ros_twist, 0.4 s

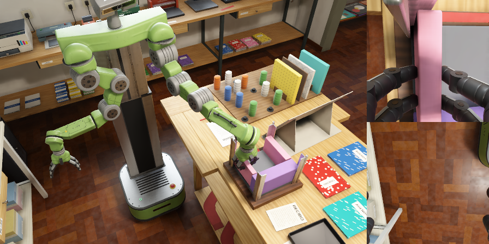R 128 -473 806, 2 -14 -99, 0 99 -14, 126, tips 18 -74 147, 18 74 147, -18 74 147, -18 -74 147. L 635 362 998, -15 14 -98, 3 99 14, 19, tips 18 17 146, 18 -18 146, -18 -17 145, -18 18 145. Base. Camera 1273 -166 2070, -67 25 -70, 40 92 -6

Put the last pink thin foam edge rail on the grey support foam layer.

right_twist: {linear: {x: 0.000, y: 0.000, z: 0.000}, angular: {x: 0.00, y: 0.00, z: 0.00}}
right_gripper: {position: 0.126}
right_thumb: {thumb_x: 0.000, thumb_y: 0.000, thumb_z: 0.000}
right_index: {index_x: 0.000, index_y: 0.000, index_z: 0.000}
right_middle: {middle_x: 0.000, middle_y: 0.000, middle_z: 0.000}
right_ring: {ring_x: 0.000, ring_y: 0.000, ring_z: 0.000}
left_twist: {linear: {x: -0.002, y: 0.000, z: -0.002}, angular: {x: 0.00, y: 0.00, z: 0.00}}
left_gripper: {position: 0.025}
left_thumb: {thumb_x: 0.000, thumb_y: 0.023, thumb_z: 0.006}
left_index: {index_x: 0.000, index_y: -0.032, index_z: 0.011}
left_middle: {middle_x: 0.000, middle_y: -0.030, middle_z: 0.008}
left_ring: {ring_x: 0.000, ring_y: 0.027, ring_z: 0.007}
cmd_vel: {linear: {x: 0.000, y: 0.000}, angular: {z: 0.000}}
